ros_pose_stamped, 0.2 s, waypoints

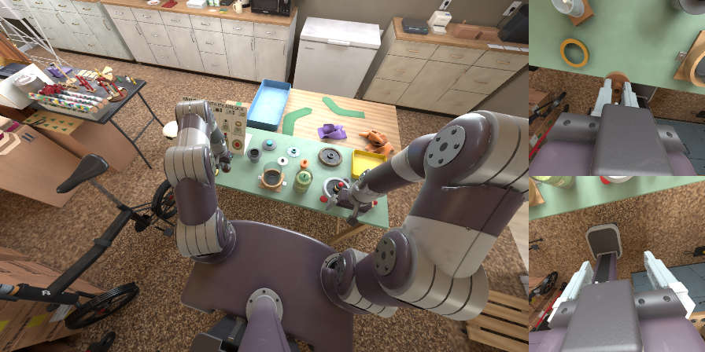R 301 -204 296, 0 0 -100, 0 -100 0, 94. L 455 363 139, 1 0 -100, 0 -100 0, 21. Base. Camera 7 19 937, 48 14 -87, 27 -96 0
right_pose: {position: {x: 0.3009, y: -0.2040, z: 0.2958}, orientation: {x: -1.000, y: 0.000, z: -0.002, w: 0.001}}
right_gripper: {position: 0.0940}
left_pose: {position: {x: 0.4547, y: 0.3628, z: 0.1389}, orientation: {x: -1.000, y: 0.000, z: -0.005, w: 0.001}}
left_gripper: {position: 0.0212}
base: {forward: 0.0000, left: 0.0000, turn_left: 0.000}

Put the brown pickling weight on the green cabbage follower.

right_pose: {position: {x: 0.3010, y: -0.2039, z: 0.2959}, orientation: {x: -1.000, y: 0.000, z: 0.000, w: -0.001}}
left_pose: {position: {x: 0.4548, y: 0.3631, z: 0.1499}, orientation: {x: -1.000, y: 0.000, z: 0.001, w: 0.000}}
left_gripper: {position: 0.0002}
base: {forward: 0.0000, left: 0.0015, turn_left: -0.006}
